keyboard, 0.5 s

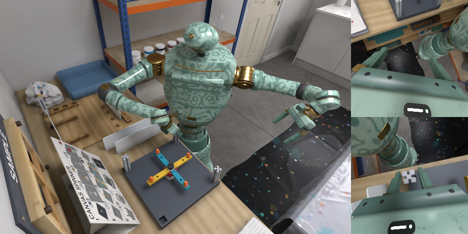R 44 825 766, 44 83 34, 62 0 -79, 44. L 498 660 636, -56 83 -3, -7 -1 100, 110. Base. Camera 934, 3 68 73, 100 -4 0

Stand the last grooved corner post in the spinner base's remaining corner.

R> a1 r9
